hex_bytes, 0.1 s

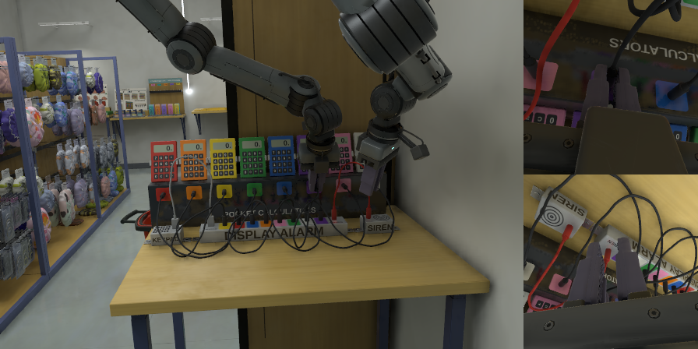R 229 243 931, -12 93 35, -65 19 -74, 16. L 131 278 1100, -3 88 47, -100 0 -6, 10. Base. Camera 1185, -1 22 98, 100 4 0

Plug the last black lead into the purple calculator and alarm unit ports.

800800800800800800D327CE8078157FC7DE7FCFF8800800800
